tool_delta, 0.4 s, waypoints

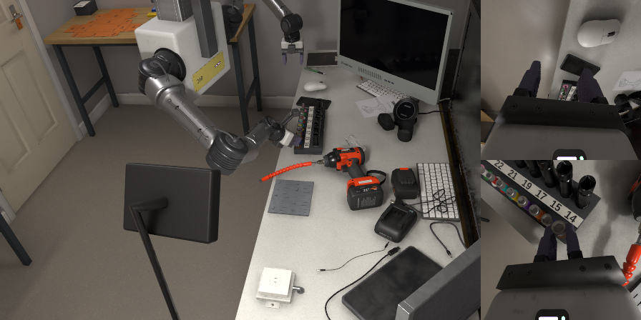R 91 1023 1381, 62 67 42, 56 0 -83, 19. L 133 920 1845, 0 100 0, 98 0 -19, 64. Base. Camera 1091, -7 62 78, 99 12 0

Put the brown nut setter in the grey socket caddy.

R492500507500500500481 L500500500 B500500500
